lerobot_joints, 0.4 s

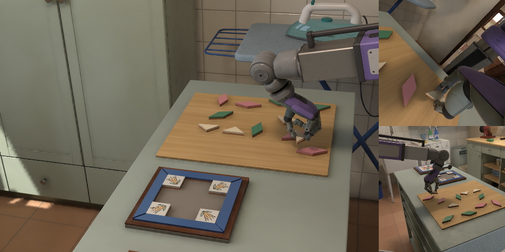R joints 2 76 115 -11 -109 161, 532 -61 59, 3 0 -100, -96 -28 -3, 21, tips 14 28 122, 24 63 123, 6 65 123, -8 28 68, -16 30 59. Torso joints 706. Base. Camera 285 1260 814, 35 -80 -48, -92 -38 -4
{"j1.pos": 1.6, "j2.pos": 76.1, "j3.pos": 114.8, "j4.pos": -11.2, "j5.pos": -109.4, "j6.pos": 161.4, "grip.pos": 23, "thumb_x.pos": 14.3, "thumb_y.pos": 28.1, "thumb_z.pos": 122.0, "index_x.pos": 23.9, "index_y.pos": 63.5, "index_z.pos": 123.0, "middle_x.pos": 6.0, "middle_y.pos": 64.9, "middle_z.pos": 122.7, "ring_x.pos": -8.0, "ring_y.pos": 28.4, "ring_z.pos": 68.3, "little_x.pos": -16.1, "little_y.pos": 29.8, "little_z.pos": 59.0, "t1.pos": 706.5, "forward.pos": 0.0, "left.pos": 0.0, "turn_left.pos": 0.0}

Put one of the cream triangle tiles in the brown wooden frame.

{"j1.pos": -9.3, "j2.pos": 77.1, "j3.pos": 140.5, "j4.pos": -14.2, "j5.pos": -106.3, "j6.pos": 153.1, "grip.pos": 7, "thumb_x.pos": 15.7, "thumb_y.pos": 40.4, "thumb_z.pos": 118.6, "index_x.pos": 23.1, "index_y.pos": 57.3, "index_z.pos": 121.1, "middle_x.pos": 5.9, "middle_y.pos": 59.3, "middle_z.pos": 120.7, "ring_x.pos": -8.0, "ring_y.pos": 28.3, "ring_z.pos": 64.3, "little_x.pos": -16.1, "little_y.pos": 30.8, "little_z.pos": 58.0, "t1.pos": 706.5, "forward.pos": 0.0, "left.pos": 0.2, "turn_left.pos": 0.0}
